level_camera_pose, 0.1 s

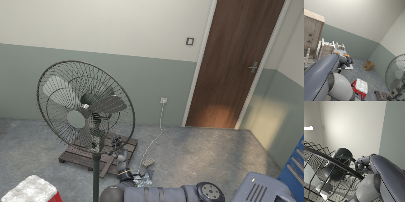R -96 744 842, -73 -66 18, 24 -1 97, 96, tips 15 -12 123, 21 107 123, 4 103 125, -13 98 121, -28 97 106. L -43 435 156, -12 43 90, 99 8 9, 96, tips 15 12 123, 21 -106 124, 4 -106 125, -13 -107 122, -28 -104 102. Camera 1864, 7 49 87, 99 -13 0
R476686460427434518524499597096t500500500i500500500m500500500r500500500l500500500 L489609289488543590599508509096t500500500i500500500m500500500r500500500l500500500

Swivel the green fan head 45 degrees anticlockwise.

R476686460427434517523499597089t500507502i500487503m500495501r500498501l500497502
